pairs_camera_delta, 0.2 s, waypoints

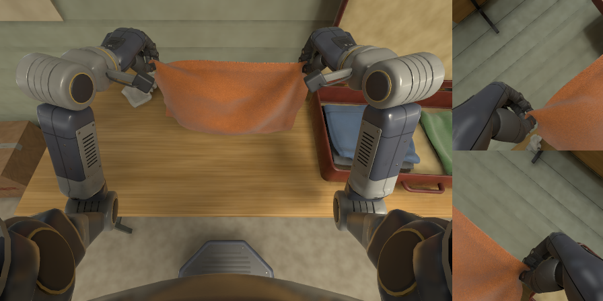R 186 -203 497, -10 1 99, -18 -98 -1, 0, tips 15 40 124, 21 50 126, 6 51 127, -13 47 122, -28 48 109. L -176 -202 497, 11 1 99, -17 98 1, 0, tips 18 -46 122, 21 -61 126, 4 -56 124, -12 -53 122, -27 -55 109. Base. Head 0 60. Camera 1500, 0 -50 -87

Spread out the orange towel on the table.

R: position x=+2 y=-21 z=+15 rotation rx=+0.3 ry=+0.1 rz=+0.3 thumb thumb_x=+4 thumb_y=+31 thumb_z=-15 index index_x=-2 index_y=-17 index_z=-8 middle middle_x=-1 middle_y=-12 middle_z=-7 ring ring_x=+0 ring_y=+1 ring_z=+0 little little_x=+0 little_y=+0 little_z=+0 | L: position x=+0 y=-22 z=+14 rotation rx=+0.5 ry=-0.3 rz=-0.5 thumb thumb_x=+0 thumb_y=-19 thumb_z=-10 index index_x=-1 index_y=+18 index_z=-7 middle middle_x=+1 middle_y=+6 middle_z=-3 ring ring_x=+0 ring_y=+0 ring_z=+0 little little_x=+0 little_y=+0 little_z=+0 | base forward=+0 left=+0 turn_left=+0.0
